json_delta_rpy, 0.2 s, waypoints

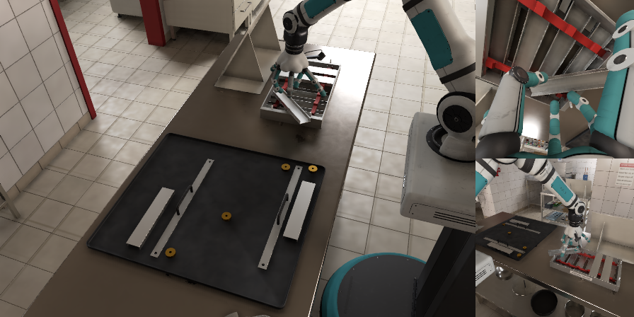R 561 -299 89, 3 1 -100, 41 91 2, 48, tips 0 -32 146, 112 -37 129, 18 26 146, -19 26 146, -112 -37 129. Base. Camera 278 907 933, 27 -67 -69, -94 -34 -4

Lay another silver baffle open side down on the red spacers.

{"arm": {"position": {"x": -3.3, "y": 10.4, "z": -3.4}, "rotation": {"roll": 1.1, "pitch": 1.1, "yaw": -6.0}, "grip": 0.32, "thumb": {"thumb_x": 0.0, "thumb_y": -0.7, "thumb_z": 0.0}, "index": {"index_x": 0.3, "index_y": 0.1, "index_z": -0.3}, "middle": {"middle_x": 0.7, "middle_y": 1.2, "middle_z": 0.0}, "ring": {"ring_x": -0.8, "ring_y": 1.3, "ring_z": 0.0}, "little": {"little_x": -0.5, "little_y": 0.1, "little_z": 0.1}}, "base": {"forward": -0.1, "left": -0.1, "turn_left": 0.0}}
